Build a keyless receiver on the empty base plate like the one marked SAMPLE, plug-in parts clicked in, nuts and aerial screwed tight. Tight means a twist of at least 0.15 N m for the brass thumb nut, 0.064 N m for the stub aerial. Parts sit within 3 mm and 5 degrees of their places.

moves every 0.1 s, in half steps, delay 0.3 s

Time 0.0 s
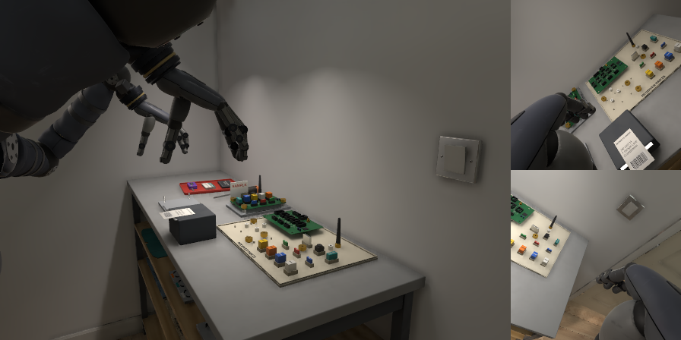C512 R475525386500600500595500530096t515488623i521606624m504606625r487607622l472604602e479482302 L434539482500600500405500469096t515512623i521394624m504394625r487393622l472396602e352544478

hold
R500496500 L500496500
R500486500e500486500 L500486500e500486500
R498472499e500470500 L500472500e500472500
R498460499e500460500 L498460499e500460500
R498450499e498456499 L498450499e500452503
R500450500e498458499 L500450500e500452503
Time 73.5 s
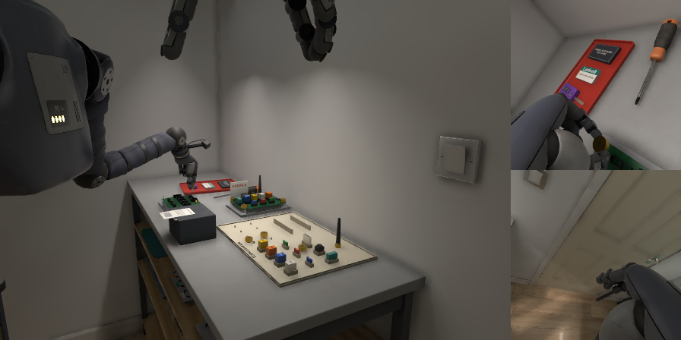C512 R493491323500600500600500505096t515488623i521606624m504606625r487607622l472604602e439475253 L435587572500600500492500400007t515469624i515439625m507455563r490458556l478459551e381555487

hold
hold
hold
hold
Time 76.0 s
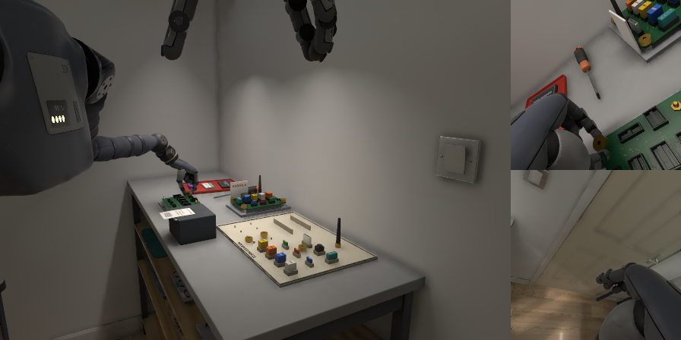C512 R493491323500600500600500505096t515488623i521606624m504606625r487607622l472604602e439475253 L433594574499600500408499461007t516468624i515438625m507455563r490457556l478459551e371538500

L498496499t501501500i500499500
L498488499500488500500t500502500i500498500
L498482499499466502500t500503500i500497500
L498486499500438503500t500503500i500497500
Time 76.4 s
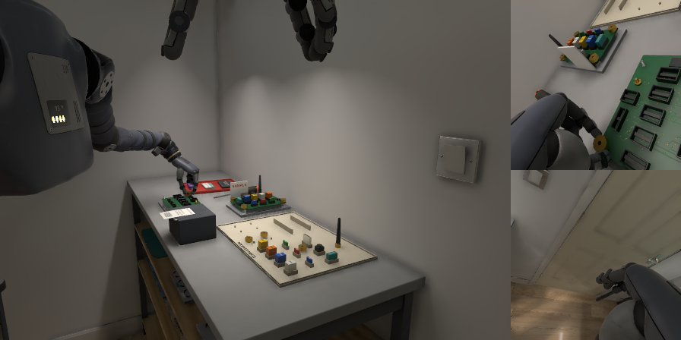C512 R493491323500600500600500505096t515488623i521606624m504606625r487607622l472604602e439475253 L433594574501600500401501517008t516469624i515437625m507455563r490457556l478459551e383532510

L498496499502414501500t500503500m500501503r500501502l500501501
L498498499501408498500m500502507r500503503l500501504
L500498500501412498500i500499500m499502507r500502506l500501503e465528456
L501500498500414500500t500501500m499500506r500501504l501501505
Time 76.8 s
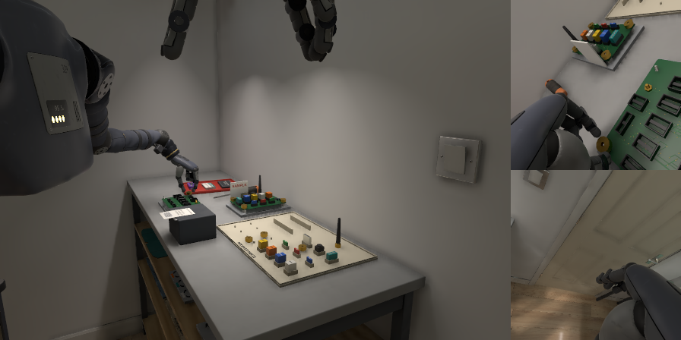C512 R493491323500600500600500505096t515488623i521606624m504606625r487607622l472604602e439475253 L433591574499600499402499482013t516472624i515433625m507455563r490457556l478459551e371536502

L501502498498414499500m499500505l501501504
L500502500500412500500m500500502r500500502l501501504e526548469
L500500500500406500500m500500502r500500502l500500502
L500500500500402500500r500500502l500500502
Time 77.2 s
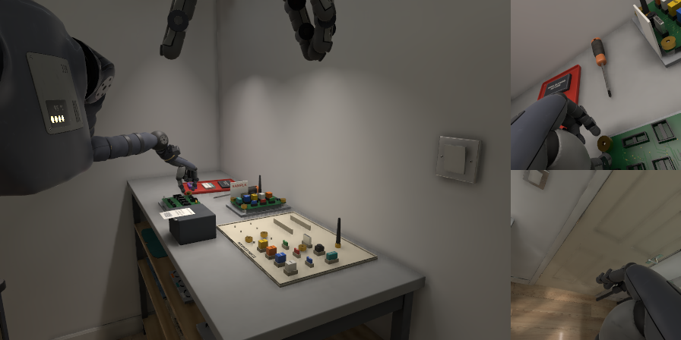C512 R493491323500600500600500505096t515488623i521606624m504606625r487607622l472604602e439475253 L433591574500600500428500430014t515474624i515432625m506457570r490460561l478460555e367541495

L500500500499402502500r500500502
L500500500499402502500r500500502
L500502500499400502500r500500502
L500502500498400503500e602502522
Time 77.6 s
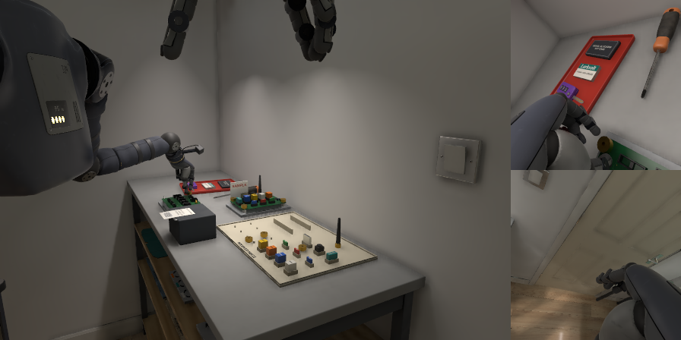C512 R493491323500600500600500505096t515488623i521606624m504606625r487607622l472604602e439475253 L433591574501600500499500400015t515474624i515432625m506457573r490460564l478461559e381554489

L500500500498402503500
L500500500499402502500
L501502498499400502500
L501504498498412503500
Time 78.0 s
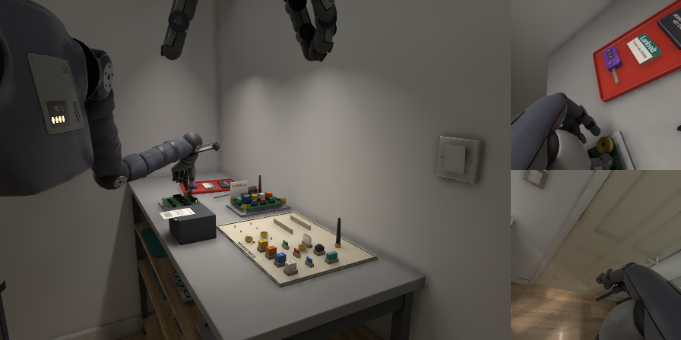C512 R493491323500600500600500505096t515488623i521606624m504606625r487607622l472604602e439475253 L433591574501600500567499426015t515474624i515432625m506457574r490460566l479461560e402555493

L502512501499438502500
L499516502498464499500
hold
L499500502500498500500
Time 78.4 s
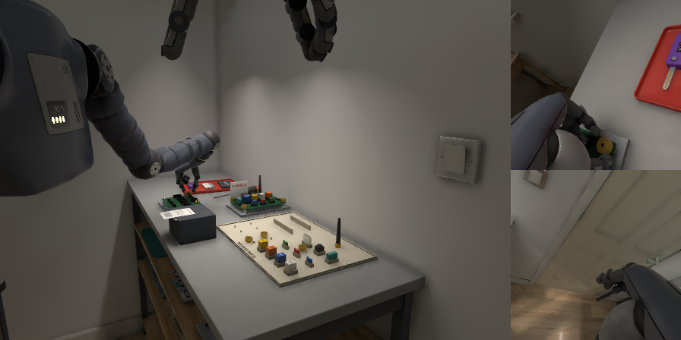C512 R493491323500600500600500505096t515488623i521606624m504606625r487607622l472604602e439475253 L433592574500600500599500485015t515474624i515432625m506457574r490460566l479461560e421547499

L500500500
Lt500494500i500507500
Lt500496500i500506500
Lt500495499i500505499r500500499l500500499
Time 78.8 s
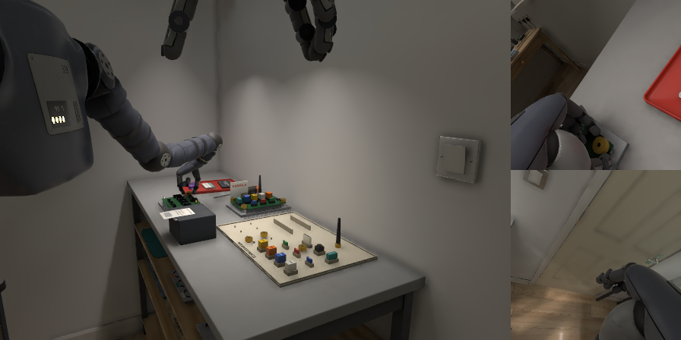C512 R493491323500600500600500505096t515488623i521606624m504606625r487607622l472604602e439475253 L433593574501600500600499496015t515474624i515432625m506457574r490460566l479461560e423545500

Lt499502500i500505500r499500500l501500500
Lt500501500i500501500
Lt500495499i501506498m500500499r500500499l500500499
Lt501489498i502510497m500500497r500500497l500500497
Lt501488497i502512496
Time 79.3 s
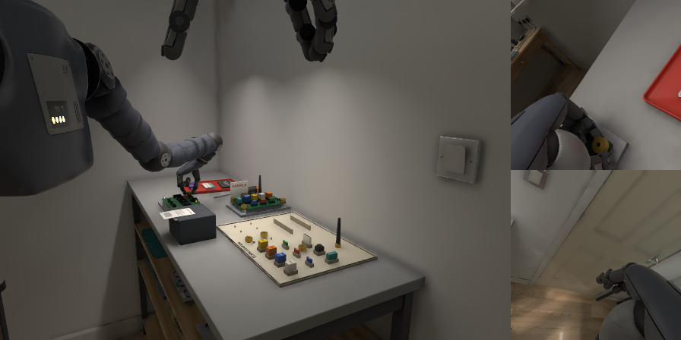C512 R493491323500600500600500505096t515488623i521606624m504606625r487607622l472604602e439475253 L433594574500600500600500495009t515471624i515438626m506457574r490460566l479461560e423546500

Lm500500497r500500497l501499497
Lt501488497i502512496m500500497r500500497
Lm500500497l501499498
Lm500500497r500500497l500500498
hold
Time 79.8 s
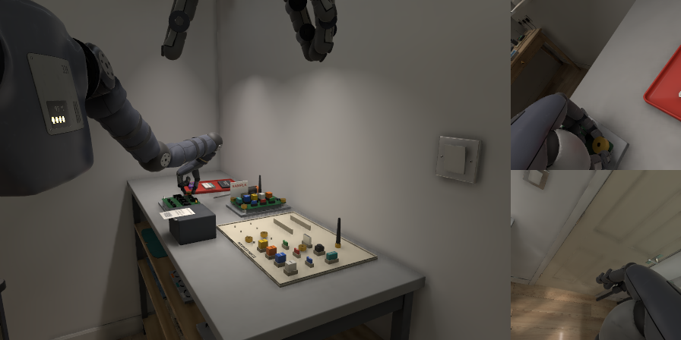C512 R493491323500600500600500505096t515488623i521606624m504606625r487607622l472604602e439475253 L433594574500600500600500495007t516470624i516439625m506456570r490460562l479460556e423546500

L500500500500506500500m500500497r500499497l500500498
L500500500500520500500
L500500500500532500500m500500497r500499498l500499498
L500500500500536500500
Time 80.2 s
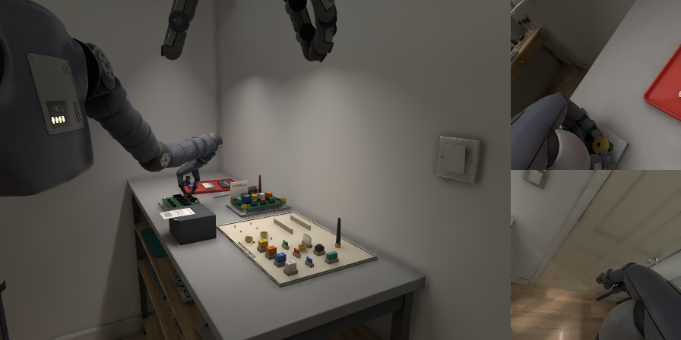C512 R493491323500600500600500505096t515488623i521606624m504606625r487607622l472604602e439475253 L433594574500600500600500494007t516469624i516439625m506456567r490460559l479460554e422546500

L500500500500536500500e461518488
L500500500502536501500m500499499r500499499l500499499
L500500500500548500500
L500500500500576500500
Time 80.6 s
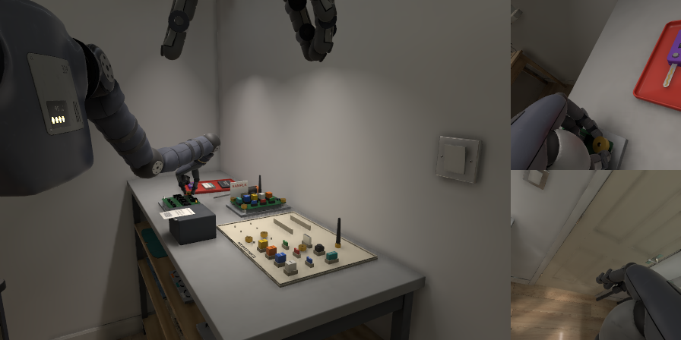C512 R493491323500600500600500505096t515488623i521606624m504606625r487607622l472604602e439475253 L433594574500600500595500468007t516469624i516439625m506456564r490459557l478459552e415551497

L500500500500598500500
L500500500500606500500e387508477
L500500500500608500500
L500500500498608499500
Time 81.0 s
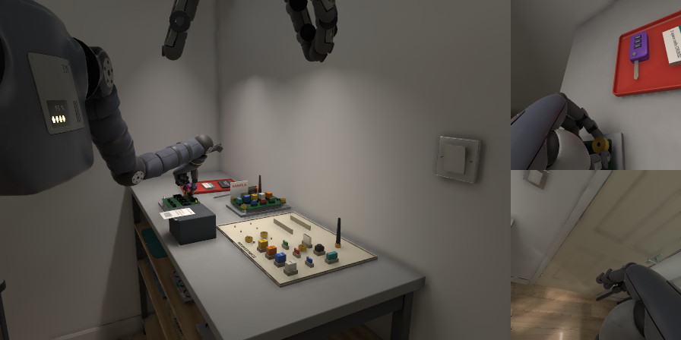C512 R493491323500600500600500505096t515488623i521606624m504606625r487607622l472604602e439475253 L433594574500600500565500424007t516469624i516439625m506455563r490458556l478458551e399556491

L500500500498606499500
L500500500500606497500e412448516
L500500500500602497500
L500500500500594497500
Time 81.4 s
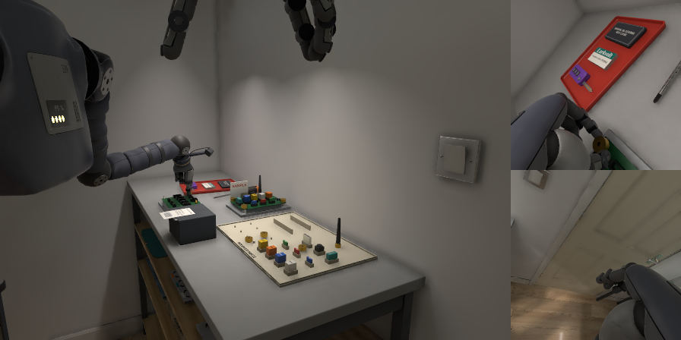C512 R493491323500600500600500505096t515488623i521606624m504606625r487607622l472604602e439475253 L433594574499600499488499401007t516469624i516438625m506455563r490458556l478458551e377551490

L500500500498588499500
L500500500498584499500
L500500500498584499500
L500500500498588499500
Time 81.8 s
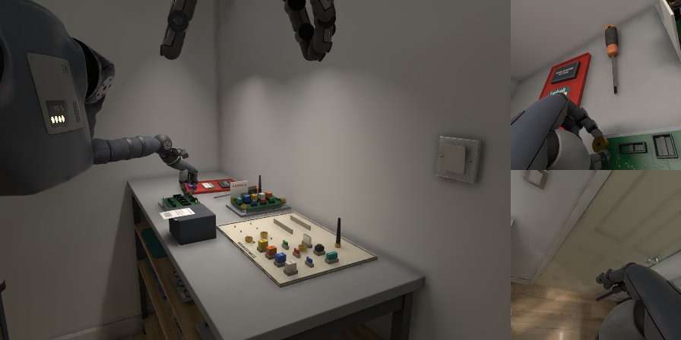C512 R493491323500600500600500505096t515488623i521606624m504606625r487607622l472604602e439475253 L433594574499600500430499428007t515469624i516438625m506455563r490458556l478458551e367541495

L501500498500594500500
L501498498501586498500t501493498i501508498r500499500
L501496498500548497500t500498500i500502500r500499500
L500496500500514500500t500501500i500499500r500501500
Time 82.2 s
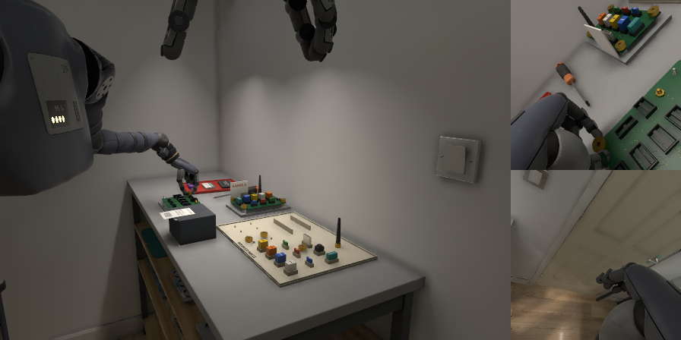C512 R493491323500600500600500505096t515488623i521606624m504606625r487607622l472604602e439475253 L433594574499600499401499486007t516469624i516438625m506455563r490458556l478458551e372534504

Lt500502500i500497500r500501500
Lt500503500i500496500
hold
Lt500502500i500497500m500501502r500500502l500501501
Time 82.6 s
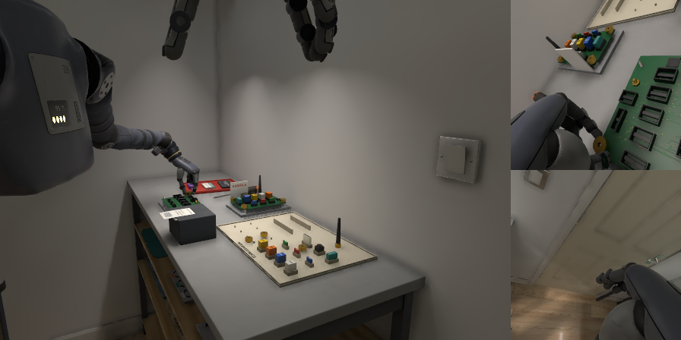C512 R493491323500600500600500505096t515488623i521606624m504606625r487607622l472604602e439475253 L433593574500600500401500517009t516471624i516437626m506455563r490458556l478458551e381530510

Li499498500m500501506r500500504l500502504
Lt499501500r500501503l501503504
Lt499501500m500500506r500501506l501501505
L501496498500496500500m500500505
